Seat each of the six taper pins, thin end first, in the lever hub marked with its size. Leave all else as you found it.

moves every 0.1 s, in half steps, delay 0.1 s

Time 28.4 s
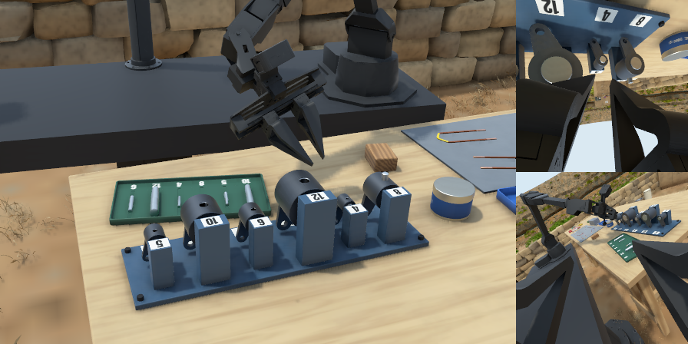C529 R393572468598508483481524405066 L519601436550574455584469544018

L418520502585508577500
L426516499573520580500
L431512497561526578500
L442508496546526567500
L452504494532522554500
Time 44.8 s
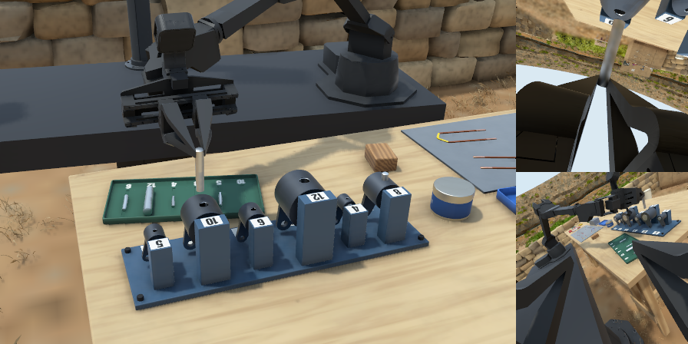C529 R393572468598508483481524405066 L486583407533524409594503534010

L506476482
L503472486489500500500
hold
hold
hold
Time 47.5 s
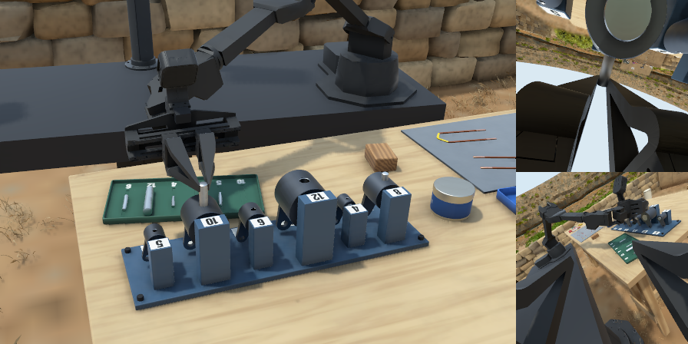C529 R393572468598508483481524405066 L487594405533525409594502535010

L499514498502498506500
L501524502505498502500
L503538507507498501500
L507550510511498500500
L507554510
hold
L507556512
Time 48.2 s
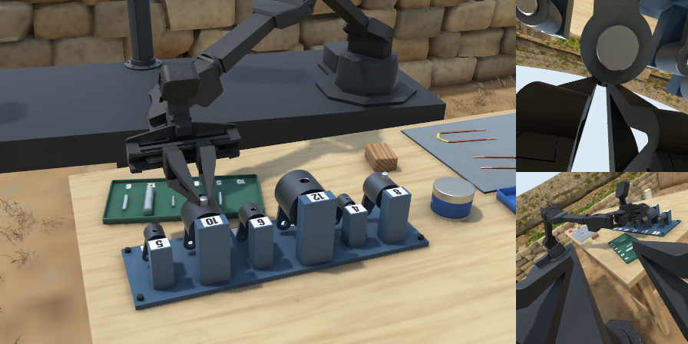C529 R393572468598508483481524405066 L487598405533527410594502535010

L507548510
L502510506503498501500
L500472500495498504500
L498452496492500506500
L496440495490500507500
L496438495
hold
hold
L496438495489500505510
L496438495489500505509
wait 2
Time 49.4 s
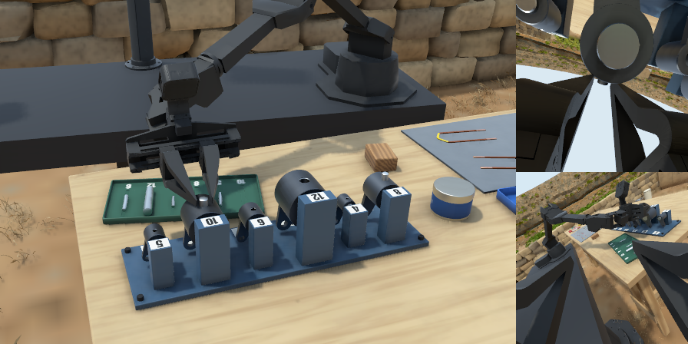C529 R393572468598508483481524405066 L487597405533526409594502535019

L496440495
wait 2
L497432493
L499422492491498508500
L501414491
L501408491
L501410491491500508500
hold
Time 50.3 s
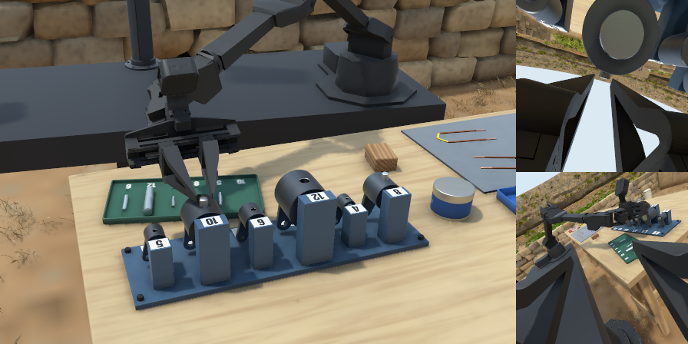C529 R393572468598508483481524405066 L487595405534527410593502535019

hold
hold
hold
L503430492490498507481
hold
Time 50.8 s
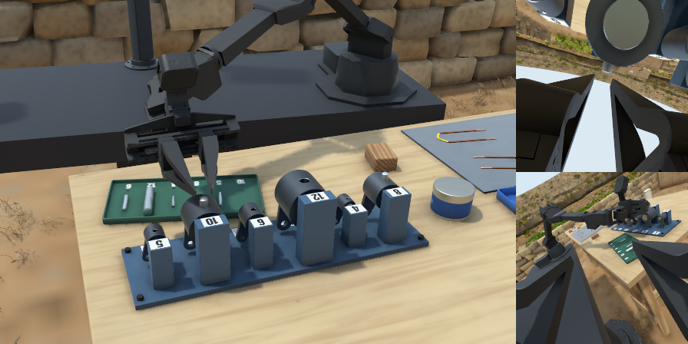C529 R393572468598508483481524405066 L487594405533527410594502535001

hold
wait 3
L505460491491500504500
L506488493494500500500
L506508498498500501500
L506532504504500498500
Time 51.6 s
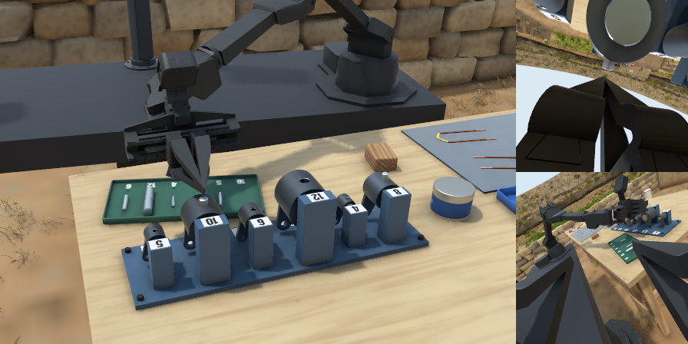C529 R393572468598508483481524405066 L487594404533526409594503535000

L508550508508500499500
L508562509513498499500
L509568511
L509562511
L505530507507498501500
L503498501501498502500
L502490499499498503500
hold
L500490500
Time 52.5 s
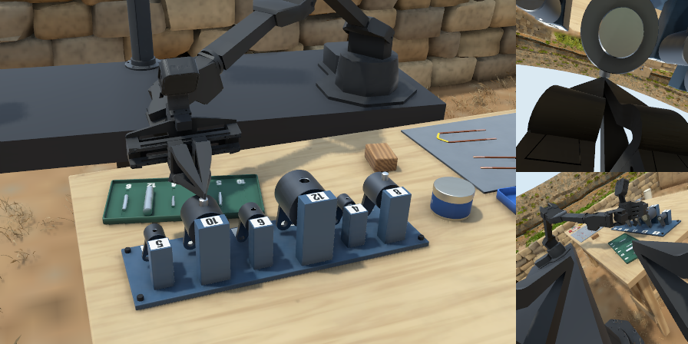C529 R393572468598508483481524405066 L487596405534526409594502535000

hold
L498486501
L494462507497500503500
L488436518495504504500
L479424533499506498500
L467416546502512490515
L452414551513518475500
L445422554525524457500
